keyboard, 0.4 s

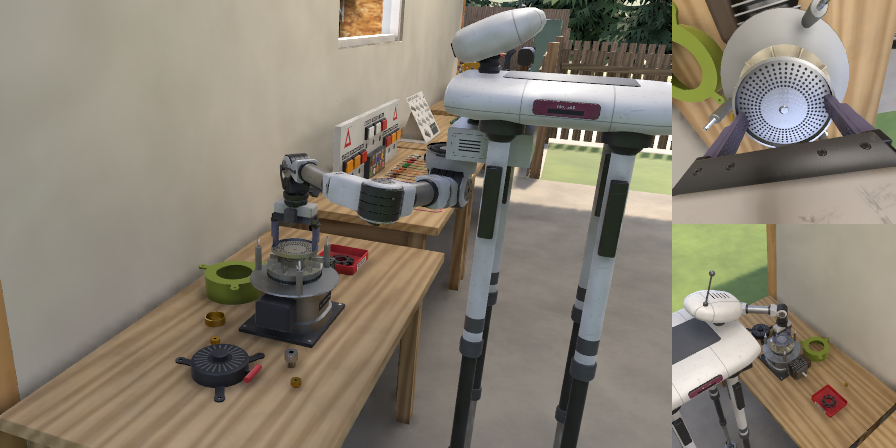R -92 620 1573, -1 100 0, 94 1 -34, 106. Base. Camera 850, 1 33 94, 100 -3 0

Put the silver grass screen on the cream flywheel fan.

> f5 z3
